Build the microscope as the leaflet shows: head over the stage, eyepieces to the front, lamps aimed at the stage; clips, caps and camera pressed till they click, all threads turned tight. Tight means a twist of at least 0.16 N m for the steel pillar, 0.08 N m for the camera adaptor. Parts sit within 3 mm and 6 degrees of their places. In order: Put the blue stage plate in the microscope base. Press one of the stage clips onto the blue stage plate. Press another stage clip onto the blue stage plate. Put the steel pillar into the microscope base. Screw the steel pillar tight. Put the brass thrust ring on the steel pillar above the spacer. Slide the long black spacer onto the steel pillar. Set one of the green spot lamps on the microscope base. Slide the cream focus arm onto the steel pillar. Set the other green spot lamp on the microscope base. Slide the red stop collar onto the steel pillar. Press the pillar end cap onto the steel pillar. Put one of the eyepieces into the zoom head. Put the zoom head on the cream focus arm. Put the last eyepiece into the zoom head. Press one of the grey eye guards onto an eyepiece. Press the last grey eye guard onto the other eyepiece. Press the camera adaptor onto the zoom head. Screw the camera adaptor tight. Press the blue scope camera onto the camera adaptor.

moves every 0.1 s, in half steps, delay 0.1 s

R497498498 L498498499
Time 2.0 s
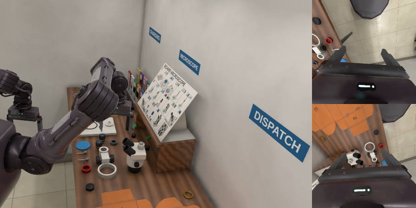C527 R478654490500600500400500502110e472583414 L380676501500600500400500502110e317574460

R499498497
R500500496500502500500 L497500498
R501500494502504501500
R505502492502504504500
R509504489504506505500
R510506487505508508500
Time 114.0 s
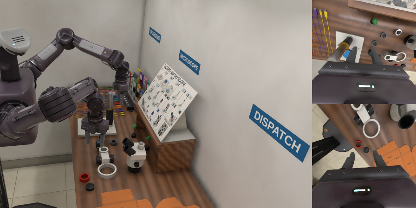C527 R454688502499600500598501479057e439599431 L474679599504600502538500408042e397595608

R498580458 L560552450514500466500e523542517
R494586456 L561552448516500458500e524542515
R493586458499500497500 L560548450519500455500
R493582458e514558473 L558544452518500452500
R494574461e512568470 L558544452518502452500
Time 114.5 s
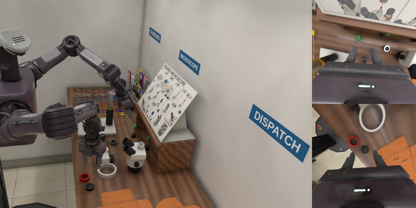C527 R454709491500600500598500479057e442608425 L490692586537592516538500408042e402603610

R496558469e509558475 L560546450520502453500e547550473
R497540479e504538486 L560546450519500455500e555562461
R496520491 L556546452516500458500
L550542454515500465500
L538532462510500476500
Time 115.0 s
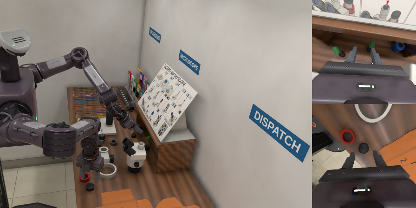C527 R453721485500600500598500479057e443621419 L508706571571563530538500408042e417618597

L526524474505500484500e525542468
L512512489e513528487
L501502498e505512496
L497498501501502498500
hold
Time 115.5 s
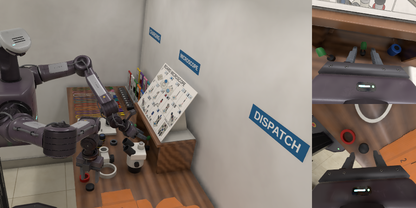C527 R453721485500600500598500479057e443621419 L512710567576557531538500407042e420624593

L497498501500500500500
hold
L501500503
L511508509
L522518514500498500500e508528495
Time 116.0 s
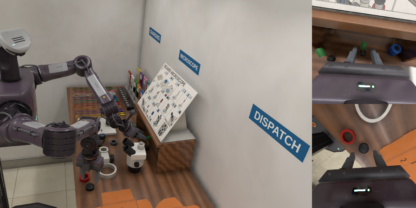C527 R453721485500600500598500479057e443621419 L512710568576557531538500407042e420624593

L527522514e506540501
L527520514e508536498
L522516514
L515512510
L506506506
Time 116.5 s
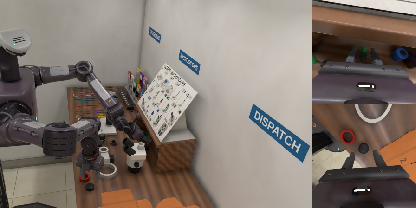C527 R453721485500600500598500479057e443621419 L520716571575557532539500408042e421632592

L501500503500500500500
hold
L497498501500500500466
hold
hold
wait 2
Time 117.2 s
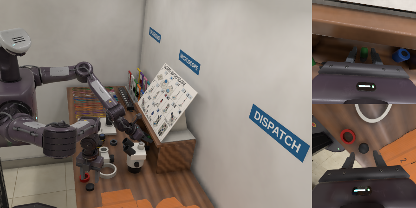C527 R453721485500600500598500479057e443621419 L521717571575557532539500408040e422632592

hold
hold
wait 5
L498496503
hold
L496498502
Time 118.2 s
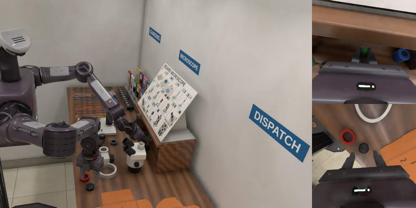C527 R453721485500600500598500479057e443621419 L521716572575557532539500408020e422632592

hold
hold
L476482492
L452464486
L427452492500496500500
L409450502500492500500
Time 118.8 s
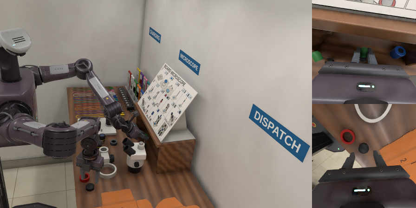C527 R453721485500600500598500479057e443621419 L514712570575557532539500408020e420629595

L404454518500488500500
L402462533500482500500e480476528
L401468545500478500500e483474520
L404470551500476500500e483456504
L406474557502474501500e484440488
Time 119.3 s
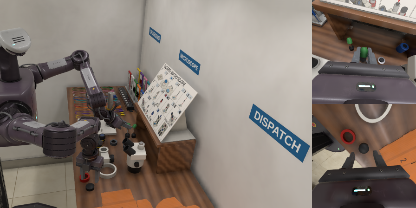C527 R453721485500600500598500479057e443621419 L488701577570558542552499414020e414620604

L404476563502474501500e479432480
L405478566502472501500e476428474
L406482568500470500500e473426467
L408484572500472500500e467430465
L409486575501472503500e463436468
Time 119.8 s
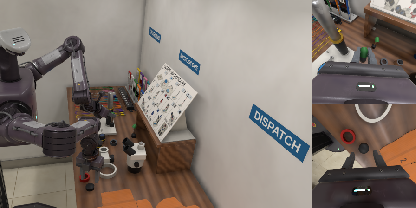C527 R453721485500600500598500479057e443621419 L462695594558557558571500430020e407601599

L411490579501472503500e465444473
L416494582500474500500e468464499
L424502587500478500500e470498548
L438512591500480500500e469536603
L462526592500484500500e465570629
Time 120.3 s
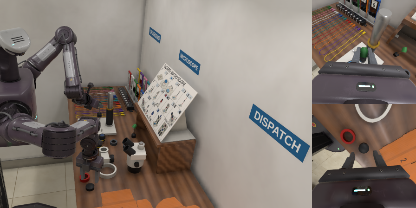C527 R453721485500600500598500479057e443621419 L441694617543557570585500447020e397589599

L483536588500488500500e459582618
L497534569e465568582
L506526544e478546547
L506512518e492524521
L501500503500500500500e500510504
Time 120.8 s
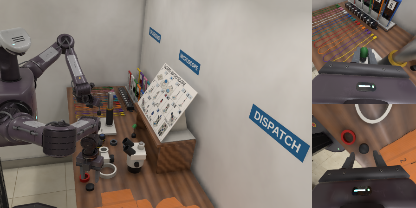C527 R453721485500600500598500479057e443621419 L438702636537558573589500454020e387607626

hold
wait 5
L498500499
L499500497
hold
hold
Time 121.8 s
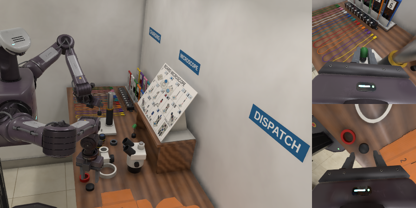C527 R453721485500600500598500479057e443621419 L439702635537558573589500454020e387607626

hold
L500512500
L501526498503500499500
L501526498
L500518500
L497516501
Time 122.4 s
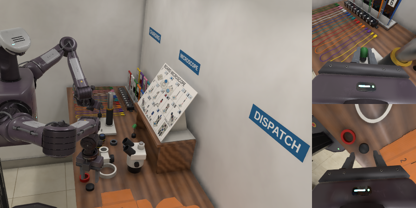C527 R453721485500600500598500479057e443621419 L439707635537557573589501454020e392610625

L496516500
L498514499e507520504
L498512499e504516505
L498508499
hold
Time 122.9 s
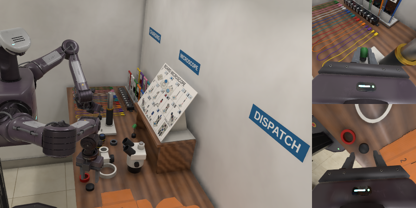C527 R453721485500600500598500479057e443621419 L439711635537557573589501454020e394614625

hold
L498498499
hold
hold
hold
L498498499500500500517
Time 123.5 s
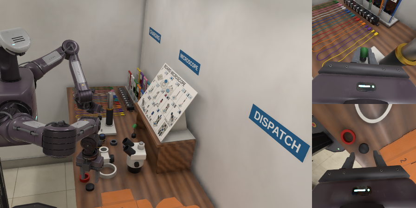C527 R453721485500600500598500479057e443621419 L439711635537557573589501454020e394614625

hold
hold
hold
hold
hold
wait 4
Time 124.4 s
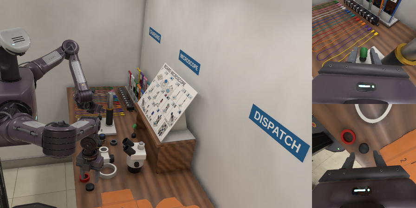C527 R453721485500600500598500479057e443621419 L439711635537557573589501454037e394614625

hold
hold
R500492523500494500540 L489486479498500499500e510486485
R500486549500488500540 L483472456494500501505e515464469
R498482572500480500540 L481464439486502510500e495440471
R498480586500474500540 L486464428473504521500e460434489
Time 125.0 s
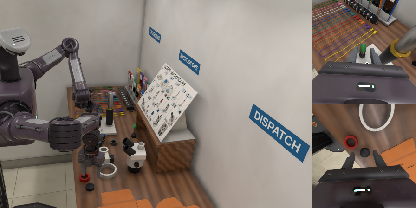C527 R453719492500600500599500485062e446619424 L437707629537560571589501454037e395610622

R499478589500468500540 L495472429461506528500e437454515
R499478589500466500500 L505480435458508530500
R505482590500466500500 L515484438456510529500
R512486587502468501500 L521486440456510529500e469518530
R524494583502472501500 L527488441455510526500e487522520
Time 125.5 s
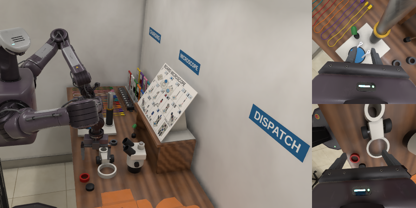C527 R455714520500600500598501519109e454613453 L439700609519591538583506445042e380601626

R533504572501478498500 L532490442455512526500
R533512549501488498500 L543496447457512523500
R528514522 L551504456460510520500
R517510506502498501500 L546512475473506514500
L538516493490502505500
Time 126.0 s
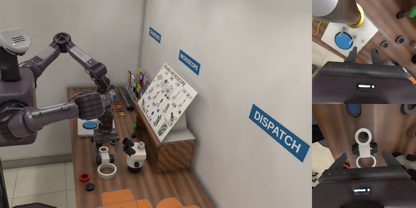C527 R462716532500600500595501530109e455614465 L450700597502600503577500437042e384605627

R498498496501500498500 L519510500497500501500
hold
hold
L498498499
hold
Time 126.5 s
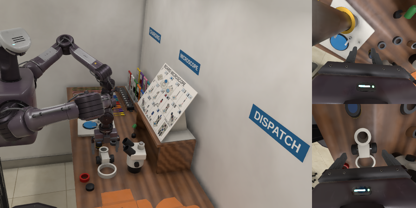C527 R462716532500600500595500530109e456614465 L453702597500600500577500436042e388607625

hold
R499500497
R499500497
hold
R499498497
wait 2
R497520498
